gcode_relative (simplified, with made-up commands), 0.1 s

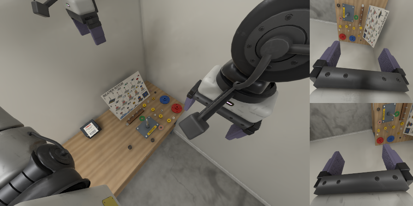R 378 27 742, 0 0 -100, 0 100 0, 94. L 371 498 777, 0 0 -100, 0 100 0, 94. Base. Camera 212 47 960, 41 37 -83, 67 -74 0

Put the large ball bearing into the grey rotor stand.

M100 (base) 18.9 0.0 0.0
